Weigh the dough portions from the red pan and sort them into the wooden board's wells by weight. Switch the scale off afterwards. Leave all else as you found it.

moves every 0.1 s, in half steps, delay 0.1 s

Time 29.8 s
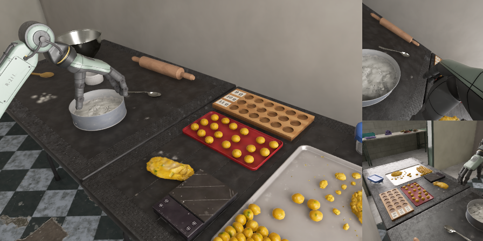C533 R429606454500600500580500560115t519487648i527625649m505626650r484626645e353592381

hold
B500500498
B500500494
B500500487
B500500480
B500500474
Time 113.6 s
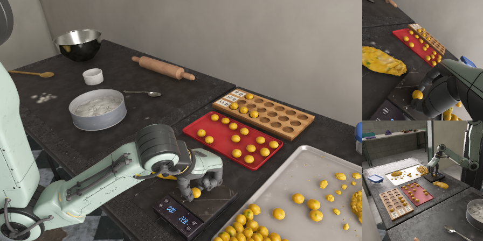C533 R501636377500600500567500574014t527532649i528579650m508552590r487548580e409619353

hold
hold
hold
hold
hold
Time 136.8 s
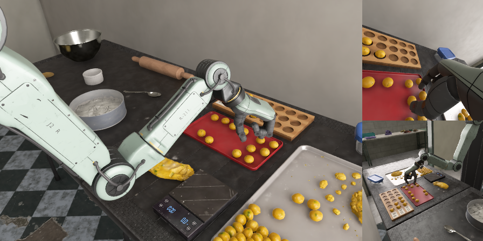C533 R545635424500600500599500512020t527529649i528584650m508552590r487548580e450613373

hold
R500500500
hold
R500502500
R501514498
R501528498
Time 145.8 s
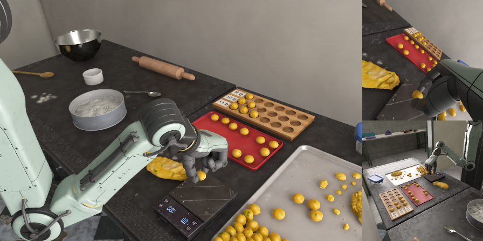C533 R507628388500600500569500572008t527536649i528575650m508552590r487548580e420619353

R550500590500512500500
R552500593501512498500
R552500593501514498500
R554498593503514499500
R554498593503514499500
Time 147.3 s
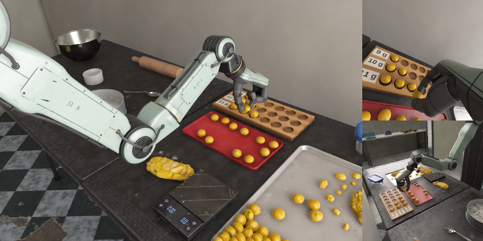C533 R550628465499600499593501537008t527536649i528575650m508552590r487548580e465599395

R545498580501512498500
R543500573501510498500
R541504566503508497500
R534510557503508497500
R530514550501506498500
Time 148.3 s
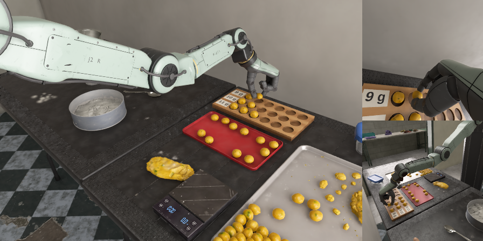C533 R566637492500600500597500524008t527536649i528575650m508552590r487548580e480570417

hold
hold
hold
hold
R500500500t500493500i500508500
hold
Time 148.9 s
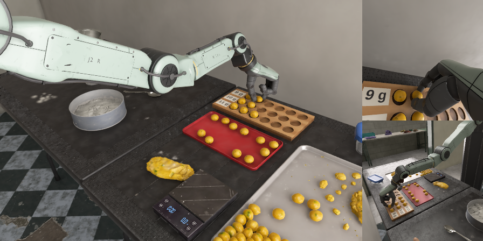C533 R566639492500600500597500524008t527536649i528575650m508552590r487548580e480571417

Ri499508500
hold
Ri500501500
hold
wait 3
R500484500
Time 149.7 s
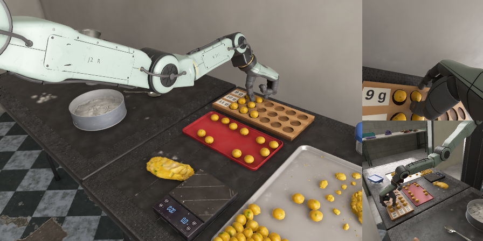C533 R566639492500600500597500524020t527529649i527583650m508552590r487548580e480571417

R501468498
R497462484500498500500
R494462467500496500500
R492466453499494502500
R488478439499492502500
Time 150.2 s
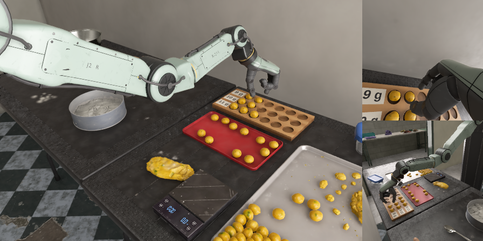C533 R565630487501600500596499526020t527529649i527583650m508552590r487548580e477580411

R486490428500492500500
R483496417500492500500
R483500404497490501500
R483502398497488501500
R483502398499488502500
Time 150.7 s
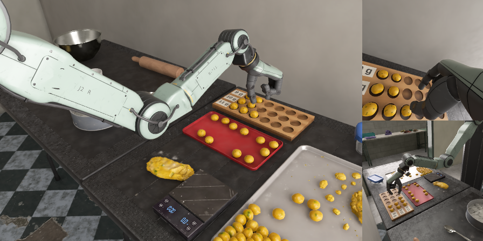C533 R561627465501600500594499535020t527529649i527583650m508552590r487548580e470597394

R481504397499488502500
R481506397499488502500
R484514408497490501500
R486526426497492501500
R491532451499494502500
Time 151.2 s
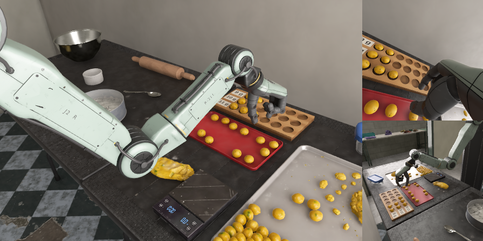C533 R556629439501600500590499545020t527529649i527583650m508552590r487548580e462607378

R496532473
R499522489
R501510498
hold
hold
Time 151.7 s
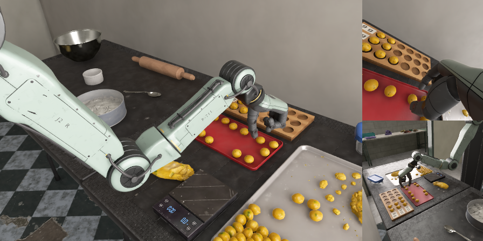C533 R555635433500600500589500546020t527529649i527583650m508552590r487548580e460609375

R498502499
R498516499
R500530500
R500532500
R500526500
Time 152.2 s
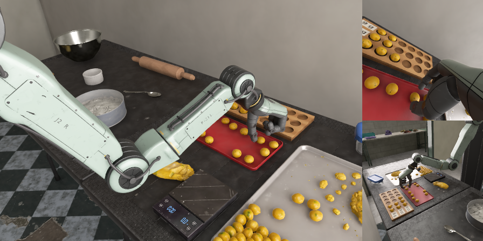C533 R555640433500600500589500546020t527529649i527583650m508552590r487548580e459609375

R500516500
hold
hold
Rt500508500i500492500
hold
Rt500509500i500490500
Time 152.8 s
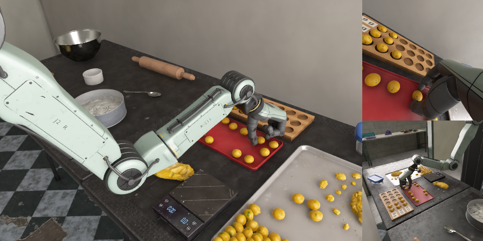C533 R555642433500600500589500546012t527534649i527578651m508552590r487548580e459610374

Rt500503500i500489498
Ri500488497
Ri500494498
Rt500500499i500502500
Rt500501499i500506501
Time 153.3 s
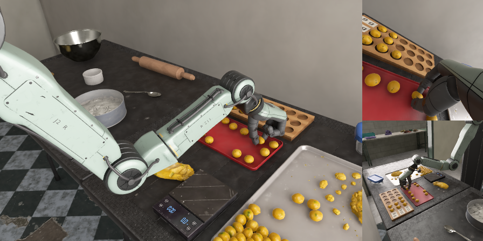C533 R555642433500600500589500546006t527536649i528569649m508552590r487548580e459610374

Rt500502499
Rt500501500
Ri500501500
hold
R500496500
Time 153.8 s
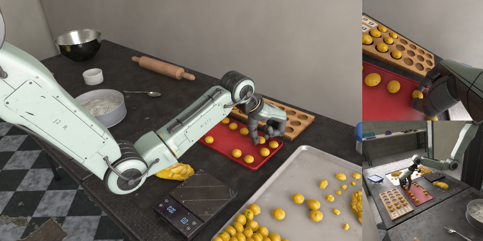C533 R555642433500600500589500546008t527536649i528575650m508552590r487548580e459610374

R500482500
R500466500
R500460500
R500466500
R500480500
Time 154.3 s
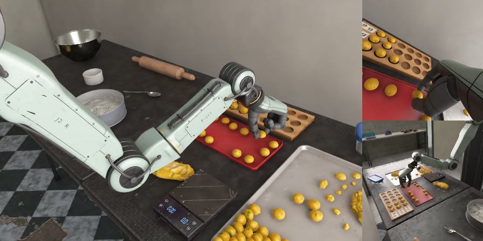C533 R555634433500600500589499546008t527536649i528575650m508552590r487548580e460609375

R500494500
hold
hold
R494486494500498500500
R484472484500496500500
R464472463500494500500
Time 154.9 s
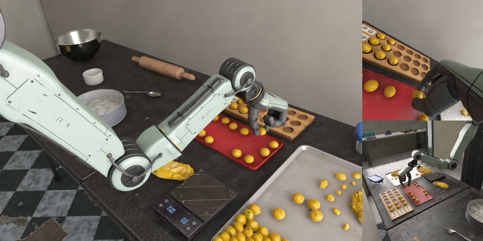C533 R554632432500600500588499547008t527536649i528575650m508552590r487548580e460609375

R445478442499492502500
R431488427499488502500
R424496423499486502500
R421500419499484502500
R422502418499484502500
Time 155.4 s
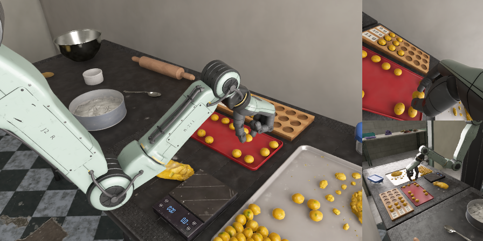C533 R537627415501600501583499556008t527536649i528575650m508552590r487548580e445616363

R422502418499484502500
R423502420497484501500
R423502420497484501500
R423502420499484502500
R428508426499486504500
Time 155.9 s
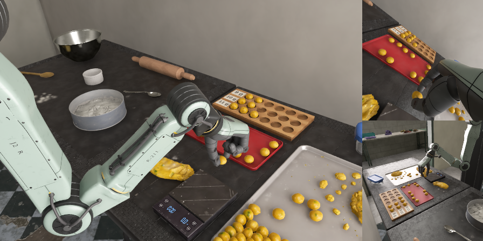C533 R516627393501600500573499568008t527536649i528575650m508552590r487548580e425619354

R436514433499488504500
R450526448499492502500
R464534463497494501500
R480534479
R492530491499498502500
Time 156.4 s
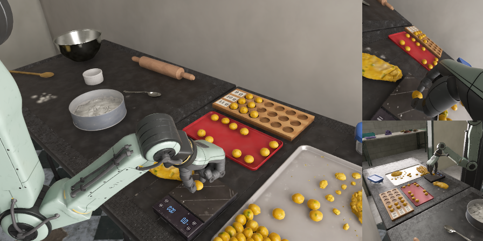C533 R502633378501600500567499574008t527536649i528575650m508552590r487548580e409619353

R499518497
hold
hold
Rt500493500i500509500
hold
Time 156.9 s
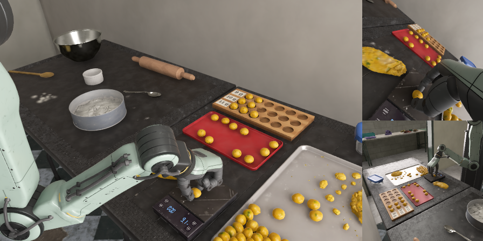C533 R501636378500600500567500574008t527536649i528575650m508552590r487548580e408619353

hold
hold
hold
hold
hold
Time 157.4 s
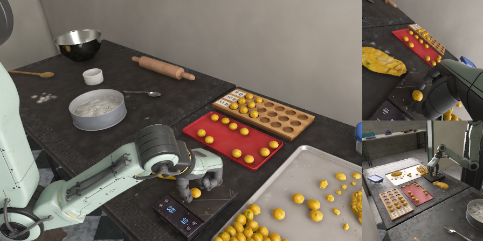C533 R501636378500600500567500574020t527529649i528584650m508552590r487548580e408619353

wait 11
Rt500507500i500491500
hold
hold
hold
hold
hold
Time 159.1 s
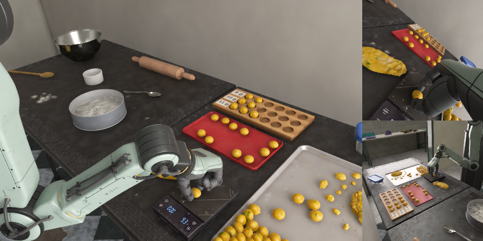C533 R501636378500600500567500574009t527536649i528575650m508552590r487548580e408619353

hold
hold
hold
R500482500
R500464500
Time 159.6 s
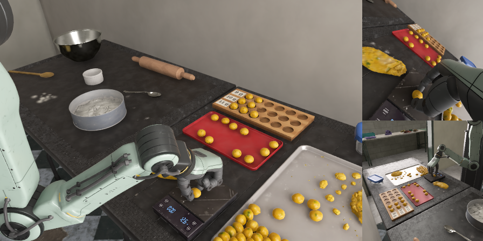C533 R501636378500600500567500574008t527536649i528575650m508552590r487548580e409619353

R500460500
R500468500
R500480500
hold
hold
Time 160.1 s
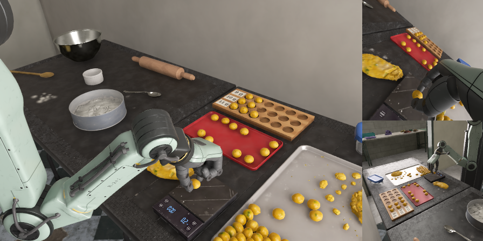C533 R501628378500600500567500574008t527536649i528575650m508552590r487548580e414619353

hold
R510500514
R520498530
R533498549
R544498565
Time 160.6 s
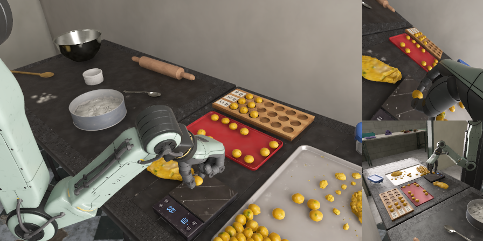C533 R504628382500600500567500574008t527536649i528575650m508552590r487548580e419619353

R553500576
R557500584
R558500586
R560498587501502498500
R560498587
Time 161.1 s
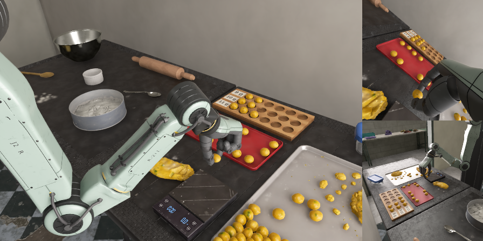C533 R519628404499600499567501574008t527536649i528575650m508552590r487548580e437618358

R560500587
R560500587
R560498587503502499500
R560498587
R560500587
